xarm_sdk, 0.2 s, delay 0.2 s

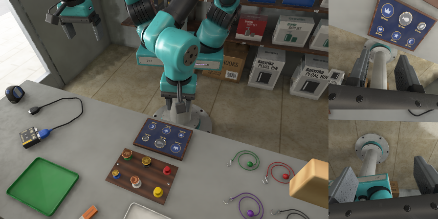R 494 -270 316, 0 0 -100, 0 -100 0, 94. L 661 76 193, -1 0 -100, 0 -100 0, 44. Camera 1085 135 641, -65 -16 -74, -19 98 -5
right.set_servo_cartesian([494.4, -270.0, 316.1, 179.9, 0.0, 0.0])
right.set_gripper_position(850)
left.set_servo_cartesian([661.3, 75.7, 192.7, -180.0, 0.4, 0.0])
left.set_gripper_position(401)

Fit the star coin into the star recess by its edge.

right.set_servo_cartesian([494.5, -270.0, 316.0, 180.0, 0.0, 0.0])
left.set_servo_cartesian([727.8, 19.7, 143.8, -179.9, 0.5, -0.5])
